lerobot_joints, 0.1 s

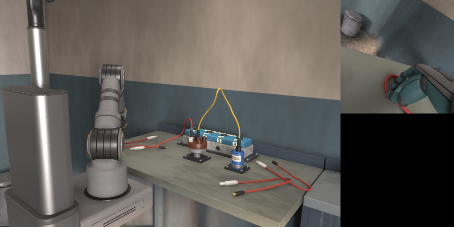R joints -43 33 2 100 5 10 -7, 424 381 15, 0 0 -100, 69 73 0, 6, tips 15 27 104, 18 46 105, 3 45 105. Torso joints 518. Base. Camera -480 -706 463, 76 62 -19, 64 -77 1
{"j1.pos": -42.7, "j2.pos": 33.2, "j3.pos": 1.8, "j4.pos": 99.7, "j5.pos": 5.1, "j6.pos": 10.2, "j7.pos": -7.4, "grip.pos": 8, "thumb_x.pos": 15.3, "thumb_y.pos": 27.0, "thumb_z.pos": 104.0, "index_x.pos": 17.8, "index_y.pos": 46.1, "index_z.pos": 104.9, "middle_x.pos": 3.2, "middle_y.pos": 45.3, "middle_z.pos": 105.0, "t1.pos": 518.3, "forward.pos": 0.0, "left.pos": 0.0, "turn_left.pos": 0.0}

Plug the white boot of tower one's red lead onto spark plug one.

{"j1.pos": -42.7, "j2.pos": 33.8, "j3.pos": 1.9, "j4.pos": 99.7, "j5.pos": 5.1, "j6.pos": 9.6, "j7.pos": -7.5, "grip.pos": 2, "thumb_x.pos": 12.2, "thumb_y.pos": 25.0, "thumb_z.pos": 104.0, "index_x.pos": 17.9, "index_y.pos": 46.1, "index_z.pos": 105.9, "middle_x.pos": 3.3, "middle_y.pos": 46.3, "middle_z.pos": 105.0, "t1.pos": 518.0, "forward.pos": 0.0, "left.pos": -0.1, "turn_left.pos": 0.0}
